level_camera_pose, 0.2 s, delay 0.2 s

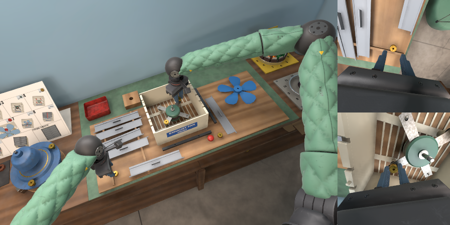R -41 801 658, 0 100 0, -70 0 -72, 23. L -336 796 297, 0 100 1, 34 1 -94, 37. Base. Camera 879, -9 81 58, 99 11 0
R490700415500600500430500428023 L416699324500600501534501406037 B500500500

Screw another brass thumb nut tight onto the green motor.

R490700415500600500400500509000
